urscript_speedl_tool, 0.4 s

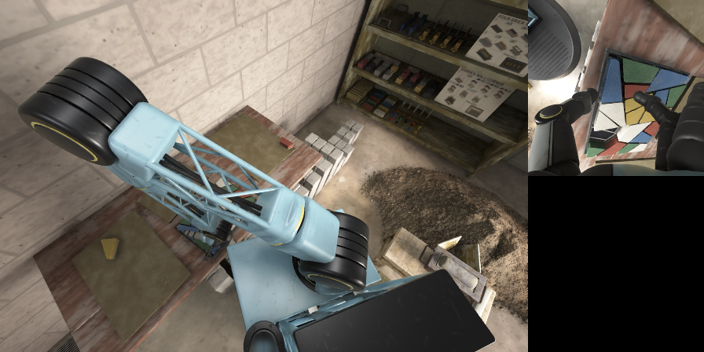R -203 942 258, -22 97 12, -90 -24 35, 61, tips 0 -43 176, 30 124 158, 0 41 178, -30 121 161. Base. Camera 1024, 0 85 52, 100 0 0

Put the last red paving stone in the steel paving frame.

speedl(in_tool([-0.131, -0.005, -0.063, 0.25, 0.17, -0.25]), a=5)
rq_move(151)
set_thumb([0.000, 0.000, 0.000])
set_index([0.000, 0.000, 0.000])
set_middle([0.000, 0.000, 0.000])
set_ring([0.000, 0.006, -0.005])
set_base([0.000, 0.000, 0.000])
